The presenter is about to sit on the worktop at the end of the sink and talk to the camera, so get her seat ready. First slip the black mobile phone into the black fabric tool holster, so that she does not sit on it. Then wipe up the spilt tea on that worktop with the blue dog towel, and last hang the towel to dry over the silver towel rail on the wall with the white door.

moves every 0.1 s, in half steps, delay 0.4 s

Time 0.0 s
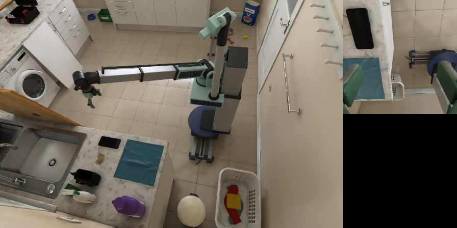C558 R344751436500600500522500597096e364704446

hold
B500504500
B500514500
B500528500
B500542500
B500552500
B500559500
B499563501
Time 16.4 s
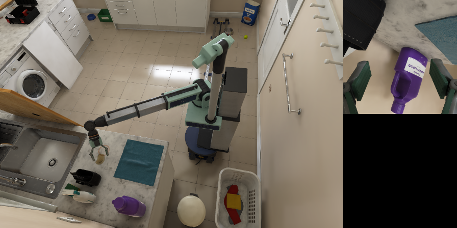C558 R347797353519564426578536551080e359764405

R558526551525444533500
R558526551525444533495
R558526551525444533500
R558526551525446531497
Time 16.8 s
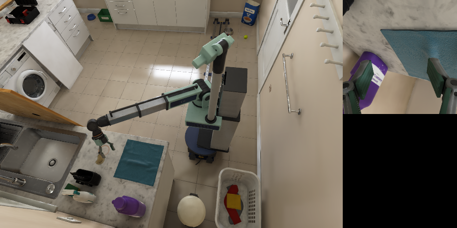C558 R359803363527580446545539580074e365762404

R558526551525446531500
R556528552525446531497
R556528552525444533500
R555526549523446532497
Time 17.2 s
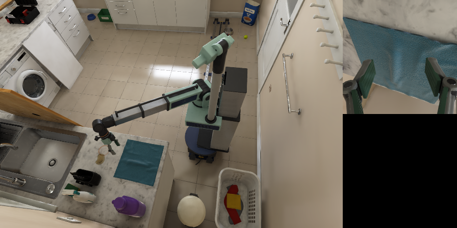C558 R369807372524591467509532594067e375760402

R551524547522448530500
R544520540520458524500
R531514529514468517500
R520508518508480510500
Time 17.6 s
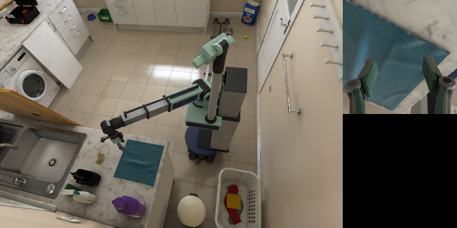C558 R377812379515598485478519596063e390761400

R509504509504490506500
hold
hold
hold
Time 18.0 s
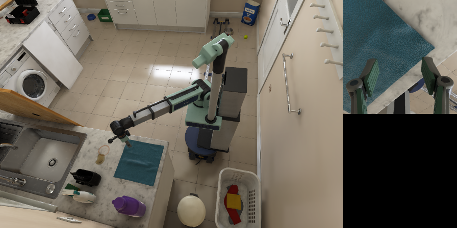C558 R386815387502600499450502586060e405763400

R498506499
R498514499
R496526500
R493536501500498500500
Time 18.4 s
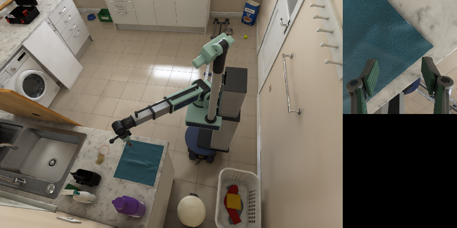C558 R386816387500600500447500585060e407763401

R493542501
R493546501
R496544500500498500500
R497538501
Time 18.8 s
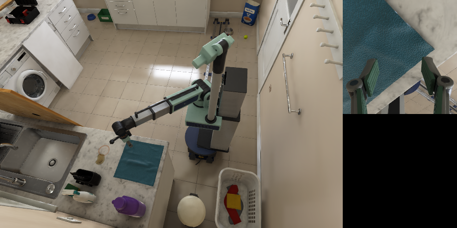C558 R386818387500600500447500585060e407765401

R498526499
R500518500
hold
hold
